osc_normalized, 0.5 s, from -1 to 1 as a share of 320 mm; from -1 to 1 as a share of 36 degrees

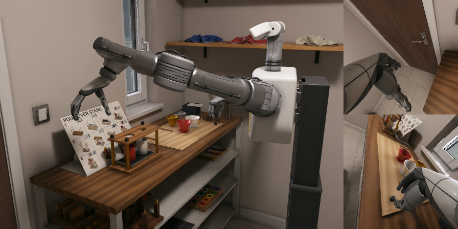R 435 -725 932, 0 0 -100, 76 65 0, 28, tips 15 29 134, 26 73 136, 7 73 135, -11 43 71. L 676 408 1230, 0 0 -100, -71 -71 0, 104, tips 9 10 133, 25 -112 135, 7 -113 135, -11 -113 131. Base. Camera -7 1433 1564, 32 -91 -27, -94 -33 -1

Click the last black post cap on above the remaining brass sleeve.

[0.001, 0.004, -0.004, 0.000, 0.000, 0.000, 0.46, 0.000, 0.000, 0.000, 0.000, 0.000, 0.000, 0.000, 0.000, 0.000, 0.000, 0.000, 0.000, 0.000, 0.000, 0.000, 0.000, 0.000, 0.000, -1.00, 0.000, 0.000, 0.000, 0.000, 0.000, 0.000, 0.000, 0.000, 0.000, 0.000, 0.000, 0.000, 0.000, 0.000, 0.000]
